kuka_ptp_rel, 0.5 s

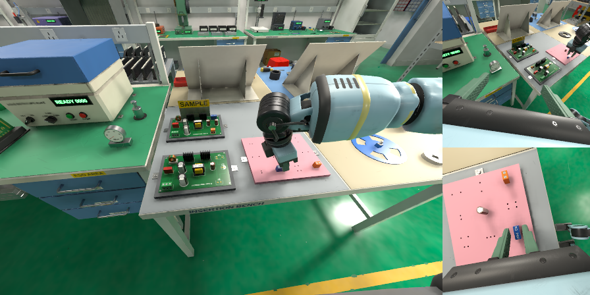R joints 138 32 -111 105 -90 96 156, 508 -220 48, 3 -39 -92, -100 -6 0, 25. L joints 45 60 49 127 -78 97 -9, 392 410 286, 71 -48 -52, -62 -77 -13, 110. Torso joints 318. Base. Head -3 45. Camera 223 -5 420, 70 -4 -71, -6 -100 0

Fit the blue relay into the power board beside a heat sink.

R: PTP_REL {A1 -1.67, A2 -0.27, A3 -0.66, A4 -0.19, A5 -1.52, A6 -1.17, A7 0.62}
